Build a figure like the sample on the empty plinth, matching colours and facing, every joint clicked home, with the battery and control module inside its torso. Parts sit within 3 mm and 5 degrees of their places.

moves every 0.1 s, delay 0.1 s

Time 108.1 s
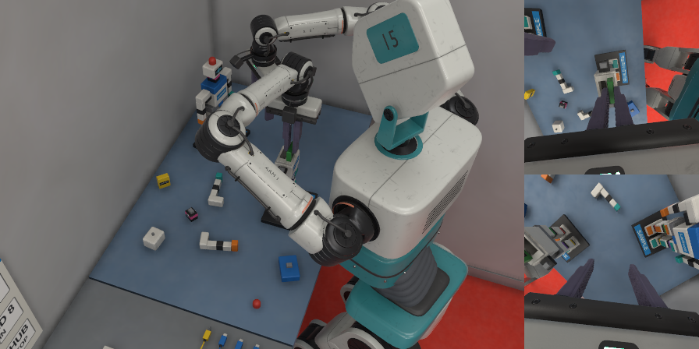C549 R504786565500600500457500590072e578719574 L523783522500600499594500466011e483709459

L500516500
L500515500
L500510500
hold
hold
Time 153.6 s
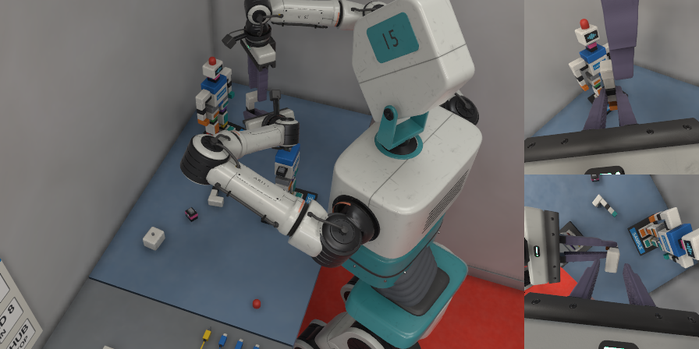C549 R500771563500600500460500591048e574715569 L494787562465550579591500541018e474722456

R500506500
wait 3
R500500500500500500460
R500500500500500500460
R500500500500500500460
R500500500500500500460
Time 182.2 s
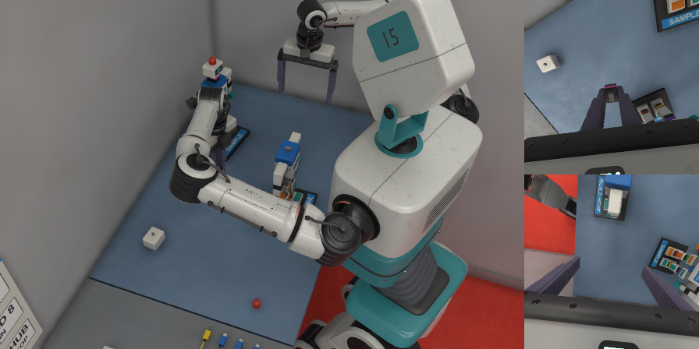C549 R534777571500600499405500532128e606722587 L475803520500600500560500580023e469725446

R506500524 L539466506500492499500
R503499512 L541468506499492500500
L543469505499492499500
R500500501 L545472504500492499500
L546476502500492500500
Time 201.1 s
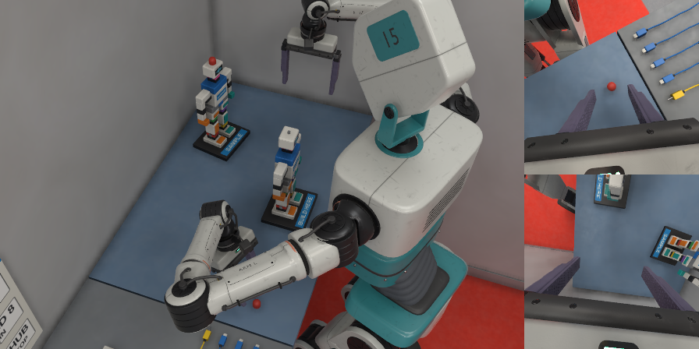C549 R536777580500600499405500532128e610724588 L498838444531592475438500422059e471753390

L505515496
L504511497
L502505499
hold
L500500500
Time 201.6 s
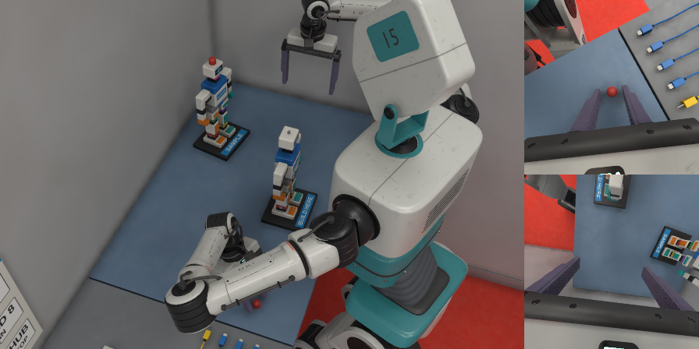C549 R536777580500600499405500532128e610724588 L501845442531592475438500422044e471754390

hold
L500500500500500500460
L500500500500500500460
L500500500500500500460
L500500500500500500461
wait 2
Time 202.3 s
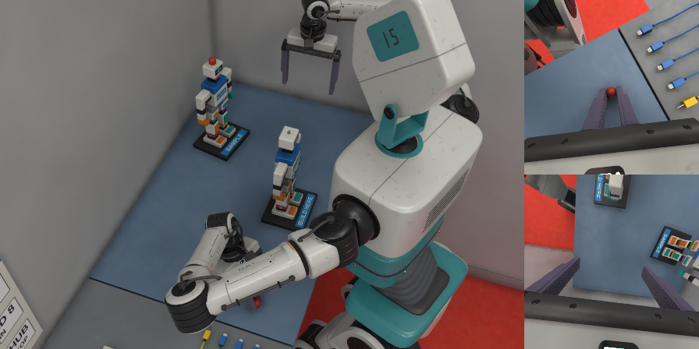C549 R536777580500600499405500532128e610724588 L501845442531592475438500422021e471754390

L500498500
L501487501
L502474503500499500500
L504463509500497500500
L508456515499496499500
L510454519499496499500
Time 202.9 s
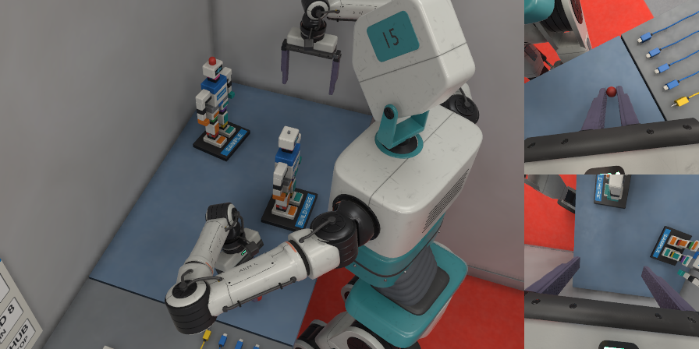C549 R536777580500600499405500532128e610724588 L502835444531592476440500420022e471752389

L511454523500496499500
Re500499500 L512455525500496499500e491485522
Re500499500 L512457527499496499500e490483527
L512458529500496499500
L512458530500496499500
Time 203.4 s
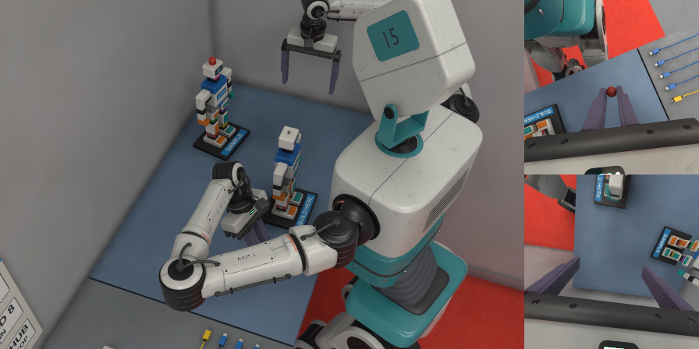C549 R536777580500600499405500532128e610724588 L508809457533592478446500416021e467744399

L512459532500495500500
L511461534500495500500
L511462536500496499500e498480537
L511463537500496499500e501478538
L510465538500496500500e504478539
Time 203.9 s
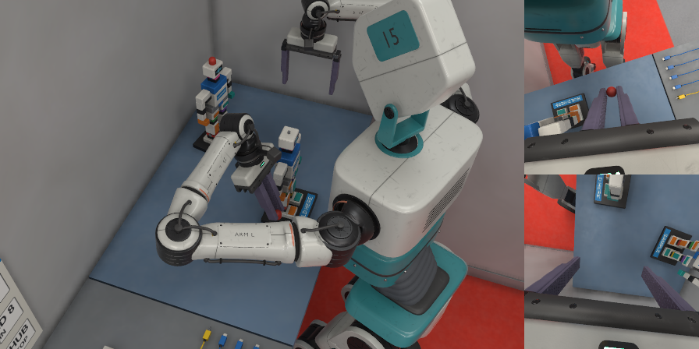C549 R536777580500600499405500532128e610724588 L514787475535592481453500412021e464735418

L510467540500495500500
L509469541501495499500
L508471543501496500500
L507474545501496500500
L507478546501496500500
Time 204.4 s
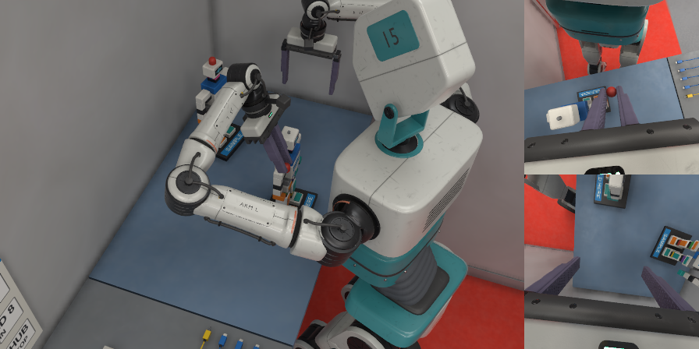C549 R536777580500600500405500532128e610724588 L519769497537591484460500408021e468724440

L505485546501495500500e519486536
L503491544501496500500
L501500534501497500500
L499506522
L499506511
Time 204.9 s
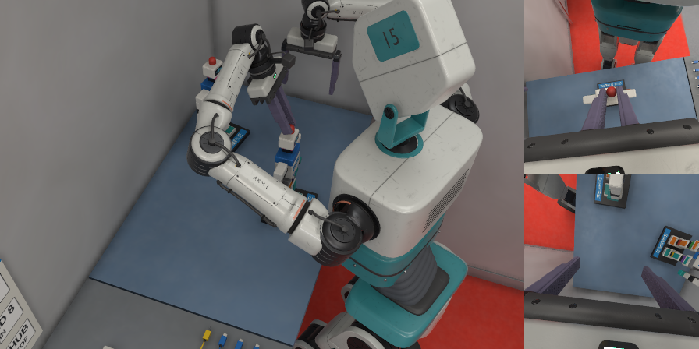C549 R536777580500600499405500532128e610724588 L521761520538591486467500406021e477719459

hold
hold
L499500500
hold
hold
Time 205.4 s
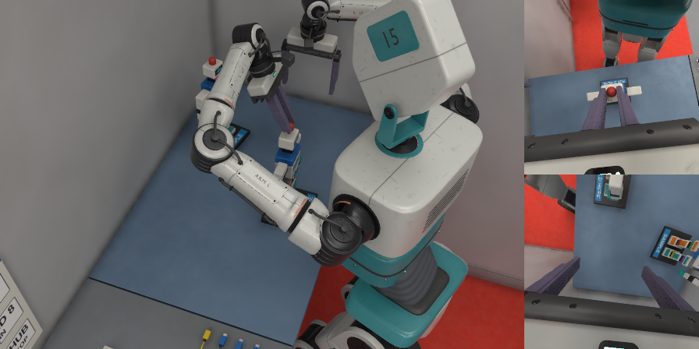C549 R536777580500600499405500532128e610724588 L521763523538591487467500405021e478719461

L500503500
L499507500500500501500
L499510500
L500511500
L501511500500500501500
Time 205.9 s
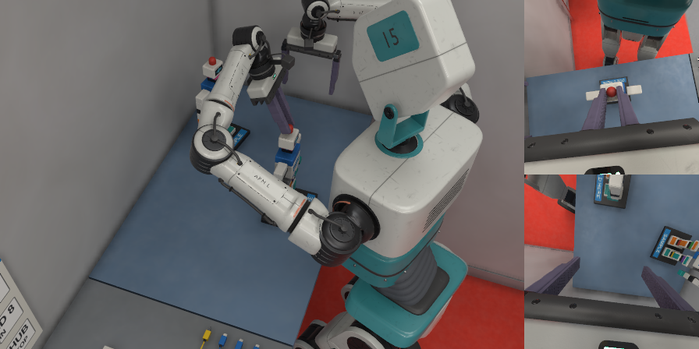C549 R536777580500600499405500532128e610724588 L520766523538592487467500406021e478721461

L501510499
L500511499500500502500
L499511500
hold
hold
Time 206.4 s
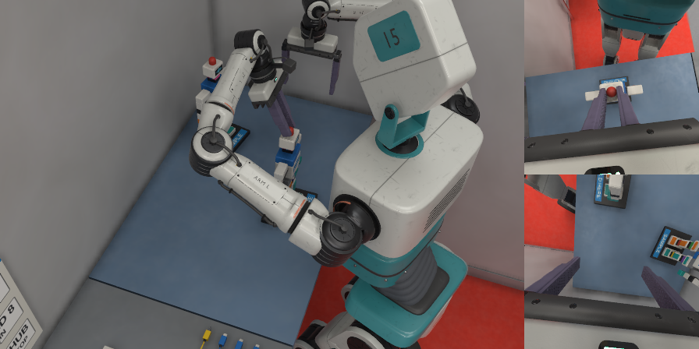C549 R536777579500600499405500532128e610724588 L521767523537592488467501405021e477721461

L499504500500500501500
L499499500500500500500
L500497500
hold
hold
L500497500500500500540
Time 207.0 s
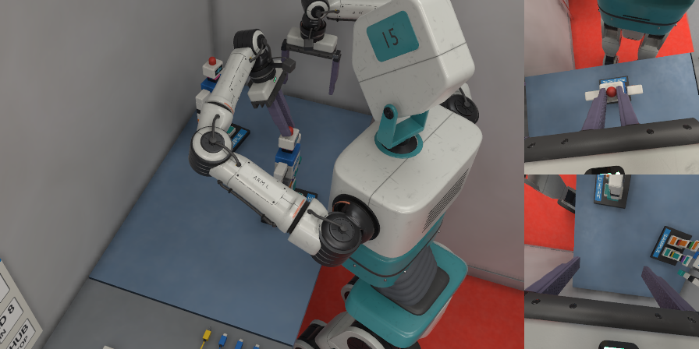C549 R536777580500600499405500532128e610724588 L521767523537592488467500405021e477721461

L500497500500500500540
L500498500500500500540
L500499500500500500540
L500501500500500500540
L500501500500500500540
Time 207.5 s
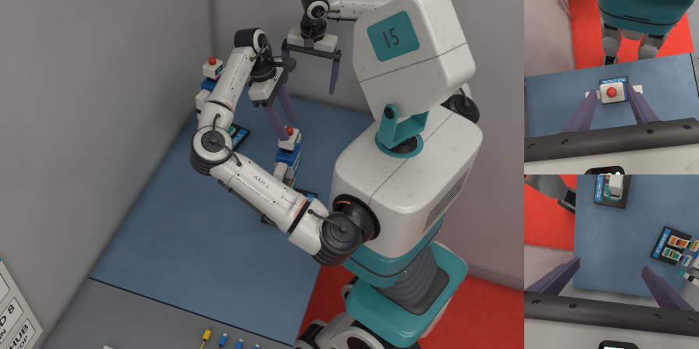C549 R536777580500600499405500532128e610724588 L521766523537592488467500405061e477721461

L500500500500500500540
L500500500500500500533
hold
hold
L498495501
